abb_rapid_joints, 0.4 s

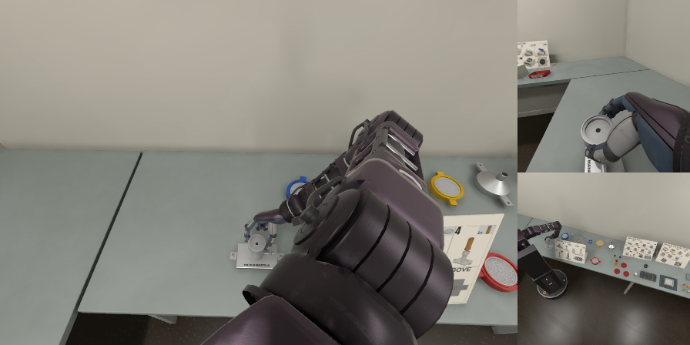R joints 18 73 -89 86 29 32 71, 266 -267 962, -13 69 -72, 98 18 -1, 47, tips 13 8 105, 20 68 106, 6 68 105, -8 36 47, -18 35 43. Torso joints 930. Base. Head -52 53. Camera 96 -61 1643, 38 -47 -80, -78 -62 0
MoveAbsJ [18.4,72.5,-88.9,86.5,29.3,32.4,71.2], vmax, fine, tool0;
g_MoveTo 47.0;
Set_thumb [13.4,8.1,104.5];
Set_index [20.3,67.6,105.8];
Set_middle [5.7,67.7,105.5];
Set_ring [-8.2,35.8,46.9];
Set_little [-18.4,34.8,43.2];
Set_torso [930.1];
Set_base [0.0,0.0,0.0];
Set_head [-51.6,52.7];

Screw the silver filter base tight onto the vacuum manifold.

MoveAbsJ [27.6,70.6,-96.2,82.1,13.6,37.0,82.1], vmax, fine, tool0;
g_MoveTo 64.6;
Set_thumb [12.5,0.5,104.5];
Set_index [19.9,78.3,105.8];
Set_middle [5.7,77.5,105.4];
Set_ring [-8.2,34.3,50.0];
Set_little [-17.9,33.8,46.2];
Set_base [0.1,0.0,0.0];
